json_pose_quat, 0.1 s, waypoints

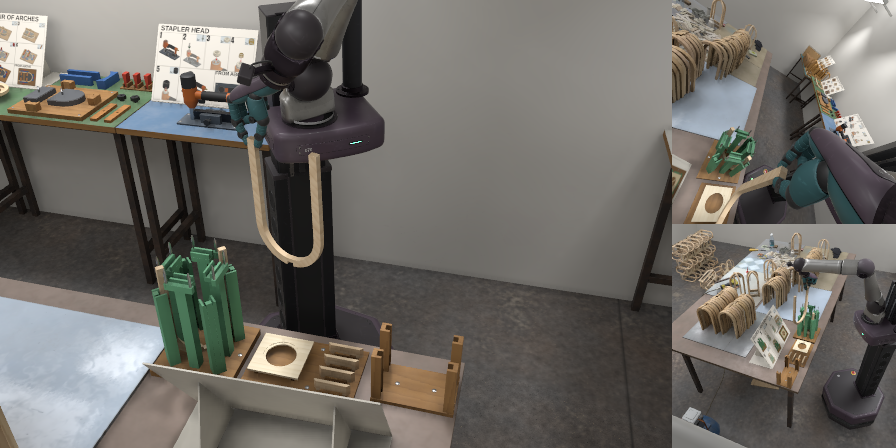R 448 -212 553, 0 1 -100, -80 -60 0, 3, tips 15 33 124, 16 58 125, 7 45 62, -10 43 56, -22 41 51. Base. Camera 1538 -387 1086, -80 24 -55, 30 95 -2
{"arm": {"position": [0.448, -0.212, 0.553], "rotation": [0.002, -0.894, 0.449, 0.002], "gripper": 0.003, "thumb": [0.015, 0.033, 0.124], "index": [0.016, 0.058, 0.125], "middle": [0.007, 0.045, 0.062], "ring": [-0.010, 0.043, 0.056], "little": [-0.022, 0.041, 0.051]}, "base": [0.000, 0.000, 0.000]}

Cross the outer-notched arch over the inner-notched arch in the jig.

{"arm": {"position": [0.371, -0.293, 0.570], "rotation": [0.000, -0.821, 0.571, 0.001], "gripper": 0.000, "thumb": [0.018, 0.061, 0.112], "index": [0.021, 0.031, 0.112], "little": [-0.021, 0.040, 0.052]}, "base": [0.001, 0.000, 0.000]}
